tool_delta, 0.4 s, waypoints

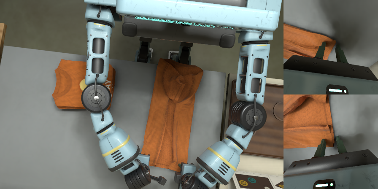R 18 1180 -150, 13 98 13, -12 15 -98, 34. L 166 1178 -183, -10 98 15, -13 14 -98, 33. Base. Camera 2002, 0 99 11, 100 0 0

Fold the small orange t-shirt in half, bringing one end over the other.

R500500508 L500500508 B500500500
